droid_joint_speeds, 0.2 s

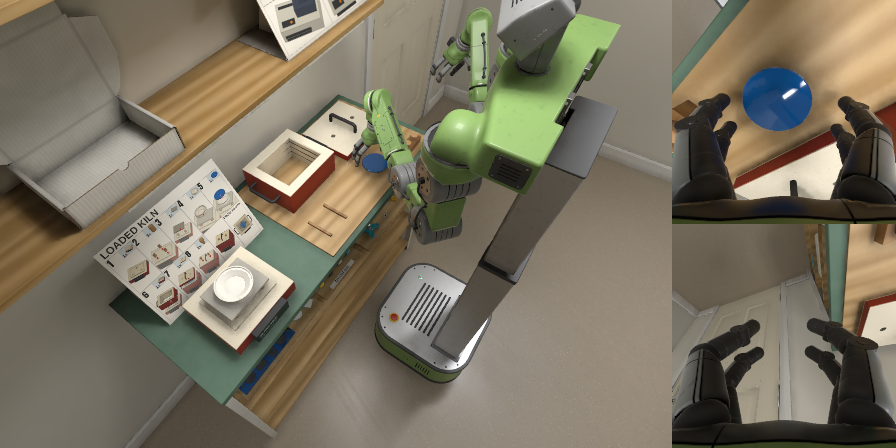R joints 52 -26 89 67 71 -145 -59, 389 -502 208, 36 -12 -93, 31 95 0, 51, tips 18 -34 147, 18 34 147, -18 34 147, -18 -34 147. L joints -40 -4 74 34 45 -127 -44, 446 -107 58, 3 -2 -100, 63 78 0, 121, tips 19 68 147, 18 -68 147, -18 -67 147, -18 68 147. Torso joints 758. Base. Camera -70 796 1116, 35 -45 -82, -81 -58 -3

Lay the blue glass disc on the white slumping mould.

[0.00, 0.00, 0.00, 0.00, 0.00, 0.00, 0.00, 0.59, 0.000, 0.000, 0.000, 0.000, 0.000, 0.000, 0.000, 0.000, 0.000, 0.000, 0.000, 0.000, -0.09, 0.17, -0.12, -0.15, -0.01, -0.01, 0.04, 0.04, 0.000, 0.000, 0.000, 0.000, 0.000, 0.000, 0.000, 0.000, 0.000, 0.000, 0.000, 0.000, 0.000, 0.000, 0.000, 0.00]
